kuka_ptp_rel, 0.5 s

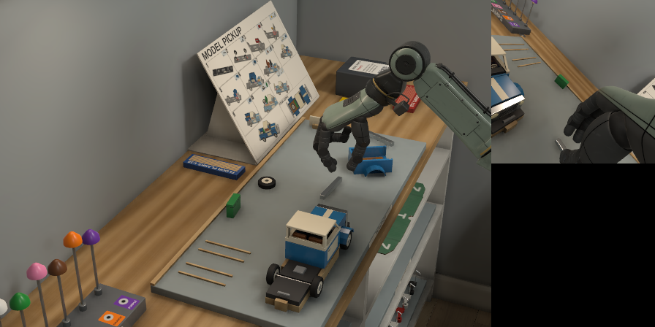R joints -4 -3 130 13 -92 -17, 495 95 114, 0 0 -100, 90 44 0, 20, tips 19 36 148, 31 75 150, 8 75 150, -13 49 80. Torso joints 683. Camera -189 1366 937, 51 -70 -50, -81 -59 -2

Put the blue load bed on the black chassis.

PTP_REL {A1 14.56, A2 4.30, A3 -7.60, A4 11.85, A5 -2.60, A6 -17.96}
GRIP(1.8)
SET_thumb({thumb_x 1.1, thumb_y 13.0, thumb_z -2.3})
SET_index({index_x -0.6, index_y -5.2, index_z -0.7})
SET_middle({middle_x -1.0, middle_y -5.5, middle_z -1.2})
SET_ring({ring_x 0.0, ring_y -0.4, ring_z -3.4})
